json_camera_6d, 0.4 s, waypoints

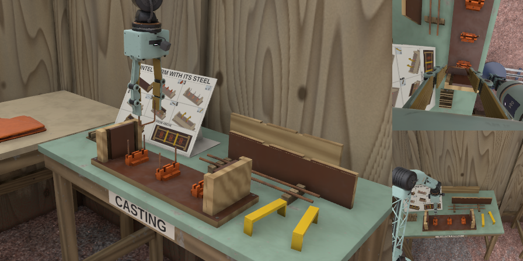R -159 -83 1356, -4 93 36, -67 25 -70, 72. Base. Camera 1462, 2 -94 -35
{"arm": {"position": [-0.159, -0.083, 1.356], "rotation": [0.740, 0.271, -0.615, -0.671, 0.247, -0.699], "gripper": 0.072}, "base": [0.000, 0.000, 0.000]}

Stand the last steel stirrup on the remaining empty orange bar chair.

{"arm": {"position": [-0.092, -0.042, 1.286], "rotation": [0.740, 0.252, -0.623, -0.672, 0.244, -0.699], "gripper": 0.065}, "base": [0.000, 0.000, 0.000]}
